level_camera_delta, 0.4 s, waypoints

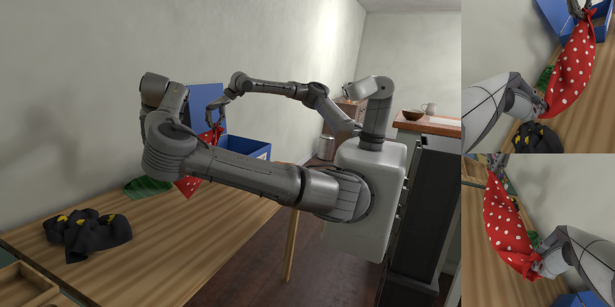R -47 317 1364, 4 100 0, -99 4 -12, 0, tips 17 42 134, 26 58 136, 4 59 137, -11 52 131. L -243 317 1024, 2 100 -4, 39 -4 -92, 0, tips 18 -48 133, 27 -55 136, 5 -50 135, -11 -52 131. Base. Camera 1426, 2 31 95, 100 -7 0

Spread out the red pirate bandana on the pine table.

R488542508500504504500t506541477i493474487m502482490r499501500 L487542504504496502501t505463477i490527486m500512493r500500500 B500500500
